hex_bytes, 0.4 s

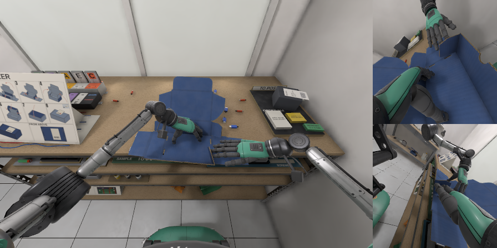R 196 504 254, -23 97 5, -95 -24 21, 30, tips 56 104 74, 26 143 97, 4 153 102, -18 145 98, -40 124 84. L 3 499 363, 3 100 1, -99 3 -13, 96, tips 16 11 122, 21 -106 124, 4 -106 125, -12 -107 122, -28 -104 102. Base. Head 0 42. Camera 1334, 0 73 68, 100 0 0

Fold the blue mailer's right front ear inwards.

81F73D7D27FA7E6859AC380080080080080080080B8237D3800800800800800800800800800800800800000800800800800800800800800800800800800800800800800800800800800
